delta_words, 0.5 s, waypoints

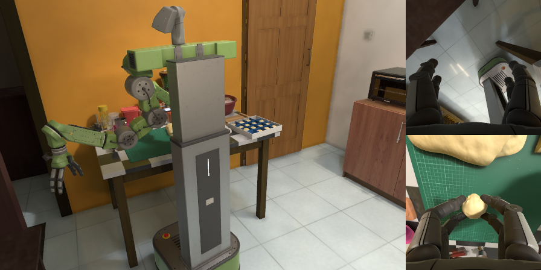R -343 657 1786, -2 100 0, 52 1 -85, 25, tips 18 -20 146, 18 20 146, -18 19 146, -18 -21 147. L -644 662 1091, 0 100 0, 21 0 98, 126, tips 18 74 147, 18 -74 147, -18 -74 147, -18 74 147. Base. Camera 754, -2 39 92, 100 4 0

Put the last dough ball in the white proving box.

R right 145 down 1 away 32 cw 19 tipright 1 close 1t501500500i500499500m500499500r500501500 L right 0 tipaway 0
